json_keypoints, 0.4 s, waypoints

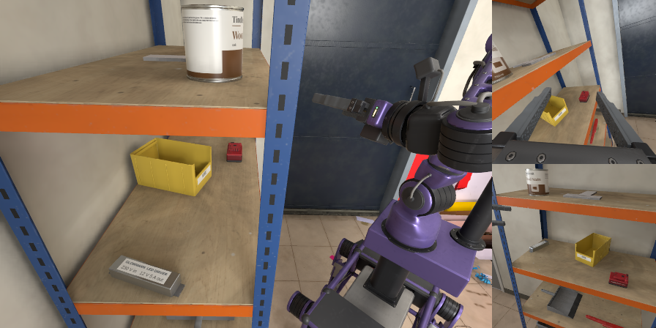R 338 -186 376, -35 -93 -10, -85 36 -38, 80. Camera 827 41 518, -63 -61 -49, -71 71 3
{"arm": {"points": [379.4, -74.1, 388.0, 380.3, -203.9, 395.2, 294.9, -168.1, 357.4]}}

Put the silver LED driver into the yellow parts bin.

{"arm": {"points": [371.0, -115.6, 342.7, 408.6, -236.2, 311.9, 312.2, -219.5, 291.1]}}
